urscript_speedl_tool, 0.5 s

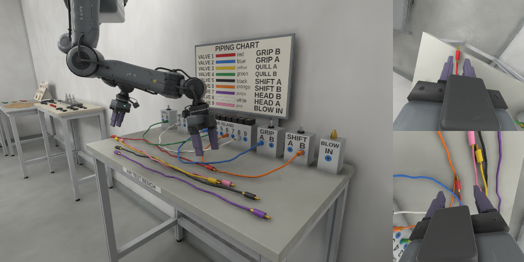R 30 270 751, 17 97 -16, -68 -1 -74, 70. L -426 273 1178, -34 94 -9, 49 26 83, 27. Base. Camera 344, -1 26 96, 100 3 0

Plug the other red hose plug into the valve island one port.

speedl(in_tool([0.052, 0.018, 0.013, 0.00, -0.17, 0.07]), a=5) # right
rq_move(174) # right
speedl(in_tool([-0.003, -0.001, 0.010, -0.06, -0.01, -0.04]), a=5) # left
rq_move(183) # left
set_base([0.000, 0.000, 0.000])
